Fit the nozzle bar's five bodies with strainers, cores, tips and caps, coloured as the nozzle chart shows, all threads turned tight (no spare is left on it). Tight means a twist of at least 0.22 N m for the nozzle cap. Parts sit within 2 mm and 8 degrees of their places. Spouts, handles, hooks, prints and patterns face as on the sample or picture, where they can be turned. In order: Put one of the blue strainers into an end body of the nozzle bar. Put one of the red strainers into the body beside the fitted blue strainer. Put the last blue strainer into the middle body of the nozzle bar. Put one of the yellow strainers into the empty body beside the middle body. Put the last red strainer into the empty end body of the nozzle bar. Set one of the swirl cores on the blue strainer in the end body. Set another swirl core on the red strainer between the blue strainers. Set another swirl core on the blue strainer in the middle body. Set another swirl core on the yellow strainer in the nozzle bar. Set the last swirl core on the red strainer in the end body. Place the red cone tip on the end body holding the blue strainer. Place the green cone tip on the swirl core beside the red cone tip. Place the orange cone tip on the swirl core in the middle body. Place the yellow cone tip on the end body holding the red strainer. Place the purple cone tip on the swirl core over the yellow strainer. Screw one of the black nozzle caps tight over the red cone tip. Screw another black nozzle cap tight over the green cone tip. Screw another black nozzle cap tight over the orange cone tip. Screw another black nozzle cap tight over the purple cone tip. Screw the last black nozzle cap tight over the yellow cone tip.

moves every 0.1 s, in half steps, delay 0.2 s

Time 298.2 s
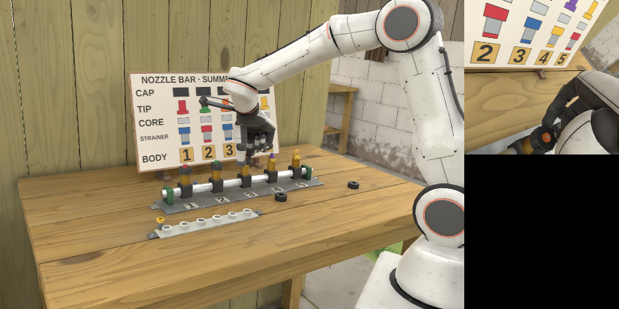C517 R515597545502600501525498597021t523536654i524596656m509561598r486559584l469556577e582494450

R503498499501434503500r500500503l501500502
R502498501501446503500m500500502l501500502
R502496501500456504500r500500502l501500503
R502496501498460504500r500499502
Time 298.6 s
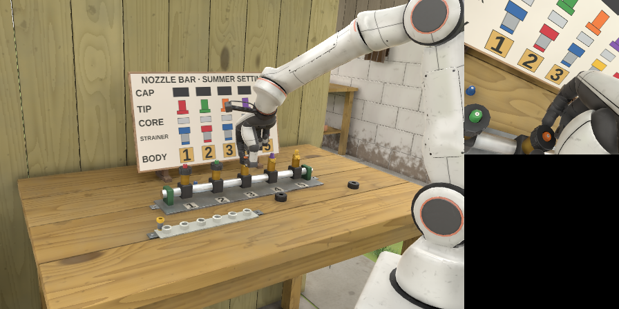C517 R515598545500600502468498595022t524536654i524596656m509562605r486558592l469556582e594490444

R504494502499464502500
R502496501501468503500r500499501
R502498501501470503500
R502498501499470502500
